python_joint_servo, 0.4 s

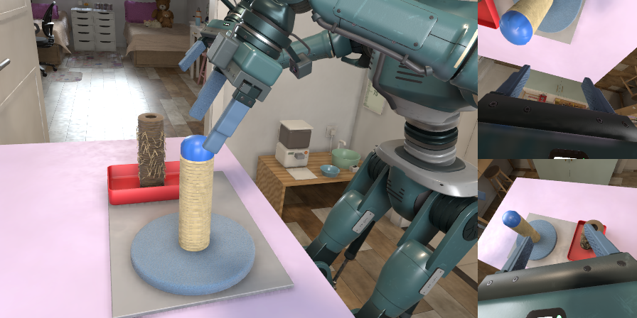R joints 61 30 -43 115 -135 86 33, 541 -74 310, 69 36 -63, 46 -89 -1, 90. L joints 92 43 -75 87 -104 82 -139, 606 221 295, 46 -10 -88, 5 99 -9, 91. Torso joints 407. Base. Camera 734 688 466, -33 -85 -41, -94 33 8
right.servo_j([1.068, 0.519, -0.757, 2.009, -2.359, 1.495, 0.582])
right.gripper.move(0.090)
left.servo_j([1.597, 0.758, -1.305, 1.521, -1.818, 1.427, -2.417])
left.gripper.move(0.091)
torso.move(0.407)
base.move(0.000, 0.000, 0.000)

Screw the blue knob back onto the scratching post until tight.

left.servo_j([1.500, 0.983, -1.256, 1.688, -1.932, 1.150, -2.436])
left.gripper.move(0.092)
